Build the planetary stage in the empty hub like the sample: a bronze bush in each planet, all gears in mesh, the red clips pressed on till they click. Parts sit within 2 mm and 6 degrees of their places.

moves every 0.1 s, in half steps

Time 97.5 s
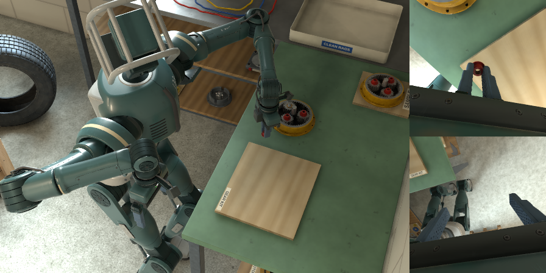C549 R462794443499600500457500410110e390754429 L551853558501600500531499405017e542791631

L559500595
L557500595
L559500595
L559500595
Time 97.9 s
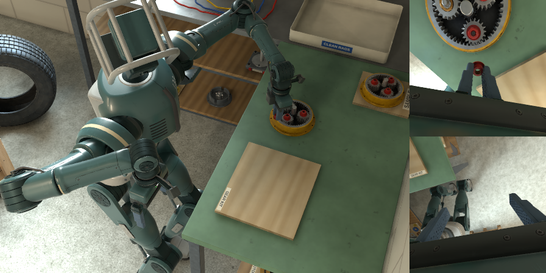C549 R462794443499600500457500410110e390754429 L563853578501600500531499405017e531791645

L557500593
L557500593
L550500579
L538502565
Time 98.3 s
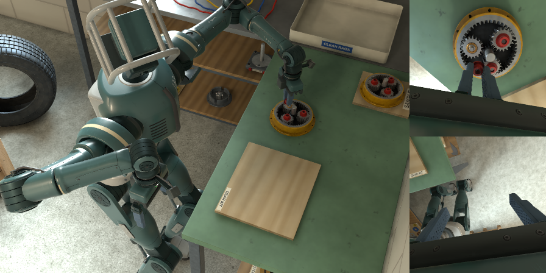C549 R462794443499600500457500410110e390754429 L574853596501600500531499405017e523791652

L524508542
L514514521
L505510507500502500500
L502504500
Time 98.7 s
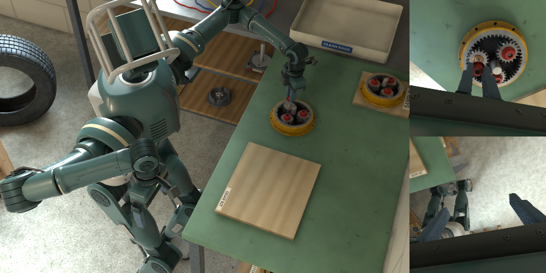C549 R462794443499600500457500410110e390754429 L576855600501600500530500405017e522792653

hold
hold
L500512498
L500524498500498500500
L500532500
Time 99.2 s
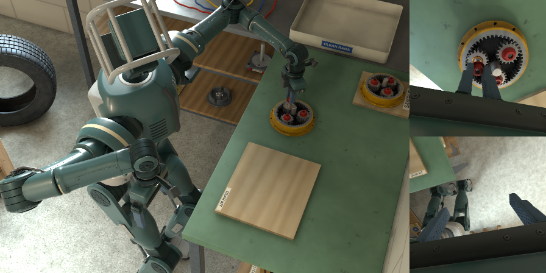C549 R462794443499600500457500410110e390754429 L576858600501600500531500405017e522792653

L500530500
L500526500
L500520500
L502518500
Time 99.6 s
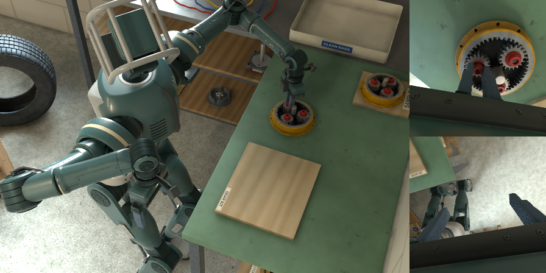C549 R462794443499600500457500410110e390754429 L577863600501600500531499405017e523793652

L500520500
L500522500
L500528500e509498496
L500536500
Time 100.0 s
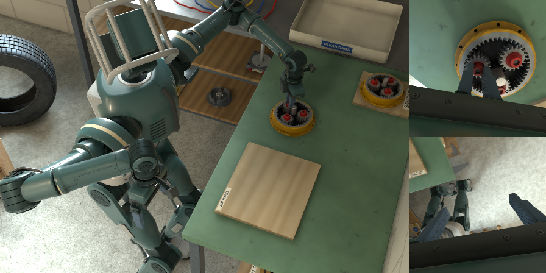C549 R462794443500600500457500410110e390754429 L577864600502600500531499405017e523793652

L500540500
L500540500
L500538500
L500530500
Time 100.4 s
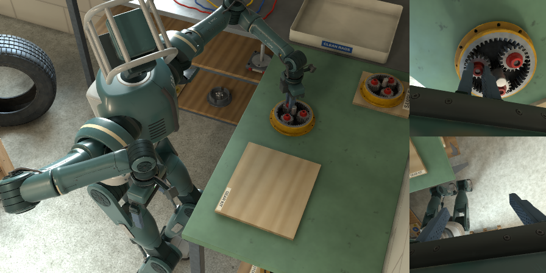C549 R461794443500600500457500410110e390754429 L577864600502600500531499405017e523792652

L500518500
L500508498
L500498498
L500496498
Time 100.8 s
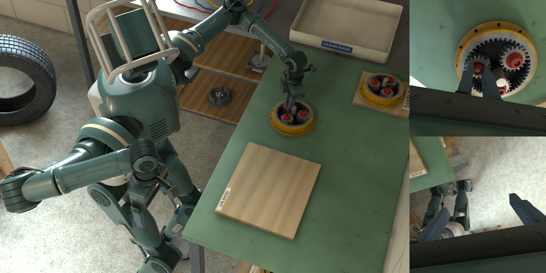C549 R462794443499600500457500410110e390754429 L577864600501600500531500405017e523792652

hold
hold
L500500500
hold
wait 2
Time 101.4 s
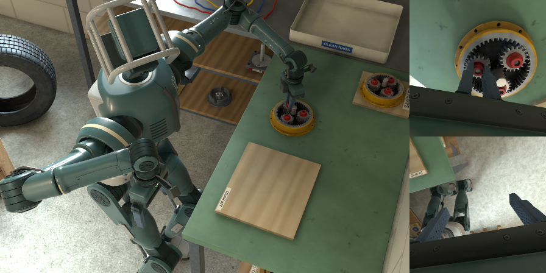C549 R462794443499600500457500410110e390754429 L577864600501600500531499405017e523792652

L500500500500500500510
hold
hold
hold
L500498500
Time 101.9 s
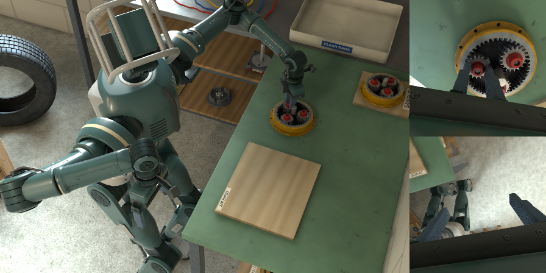C549 R462794443499600500457500410110e390754429 L577864600501600500531499405027e523792652

L500486500
L498468498500500502500
L492442498
L484418497500500502540
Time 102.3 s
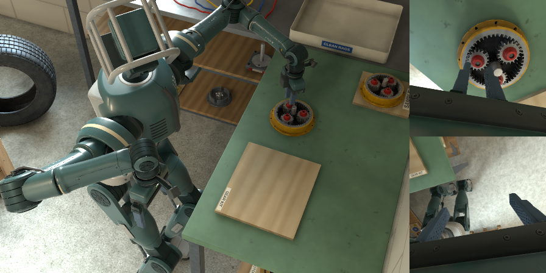C549 R462794443499600500457500410110e390754429 L576855600501600500531499405027e522791653

L466410497500500500540
L450416494500500500540
L452436497500500500540
L466458497502500502540
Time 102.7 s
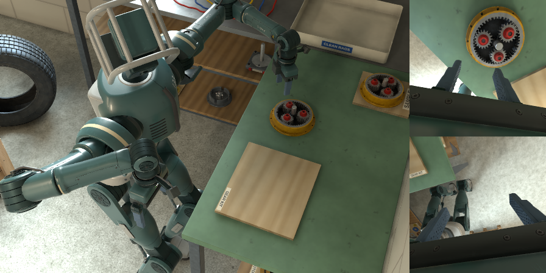C549 R462794443499600500457500410110e390754429 L567839599501600499531499405063e517790656

L484480499502500502540
L494492499500500500532
hold
hold
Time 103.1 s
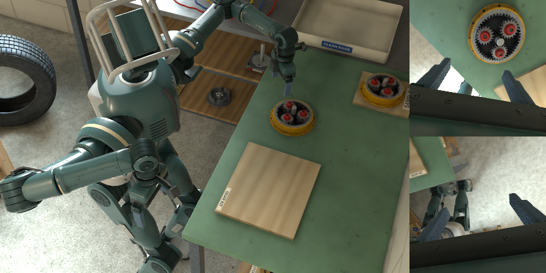C549 R462794443499600500457500410110e390754429 L565837599501600500531500405099e516790657

hold
L500502498
hold
hold
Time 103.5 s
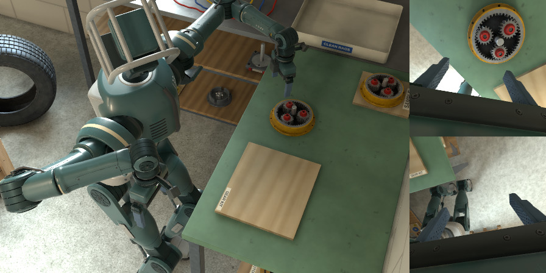C549 R462794443499600500457500410110e390754429 L565838599501600500531500405100e516790657

hold
hold
hold
hold
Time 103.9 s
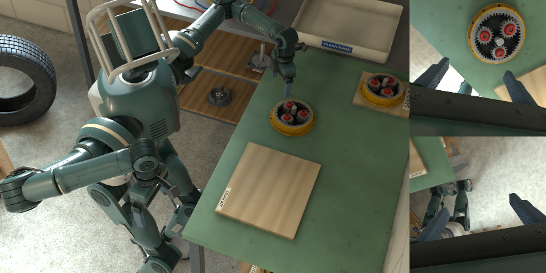C549 R462794443499600500457500410110e390754429 L565838599501600500531500405100e516790657

hold
